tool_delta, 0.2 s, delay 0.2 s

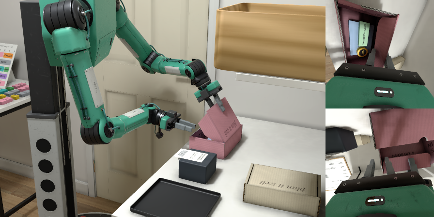R 123 636 1525, 90 13 -42, 42 3 91, 30. L 250 587 1602, 51 81 -28, 72 -58 -38, 25. Base. Camera 749, 0 34 94, 100 -1 0

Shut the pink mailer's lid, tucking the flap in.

R491471484498505478500 L500456514483500501499 B500500500
